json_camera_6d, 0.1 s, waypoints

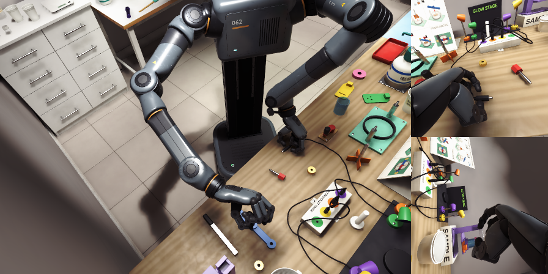R 135 232 693, 38 93 -3, 83 -35 -43, 10, tips 17 28 107, 26 65 109, 6 44 75, -13 40 67. L 321 44 1056, -18 78 60, -83 -45 34, 10, tips 17 -27 107, 26 -65 109, 6 -44 75, -13 -40 67. Base. Camera 911, -12 -59 -80
{"right": {"position": [0.135, 0.232, 0.693], "rotation": [0.409, -0.135, 0.903, 0.832, -0.352, -0.429], "gripper": 0.010, "thumb": [0.017, 0.028, 0.107], "index": [0.026, 0.065, 0.109], "middle": [0.006, 0.044, 0.075], "ring": [-0.013, 0.040, 0.067]}, "left": {"position": [0.321, 0.044, 1.056], "rotation": [-0.532, 0.434, -0.727, -0.828, -0.446, 0.340], "gripper": 0.010, "thumb": [0.017, -0.027, 0.107], "index": [0.026, -0.065, 0.109], "middle": [0.006, -0.044, 0.075], "ring": [-0.013, -0.040, 0.067]}, "base": [0.000, 0.000, 0.000]}

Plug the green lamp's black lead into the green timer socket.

{"right": {"position": [0.135, 0.231, 0.693], "rotation": [0.409, -0.135, 0.903, 0.831, -0.353, -0.429], "gripper": 0.010, "thumb": [0.017, 0.028, 0.107], "index": [0.026, 0.065, 0.109], "middle": [0.006, 0.044, 0.075], "ring": [-0.013, 0.040, 0.067]}, "left": {"position": [0.322, 0.048, 1.062], "rotation": [-0.528, 0.443, -0.724, -0.832, -0.442, 0.336], "gripper": 0.010, "thumb": [0.017, -0.027, 0.107], "index": [0.026, -0.065, 0.108], "middle": [0.006, -0.044, 0.075], "ring": [-0.013, -0.041, 0.066]}, "base": [0.000, 0.000, 0.000]}
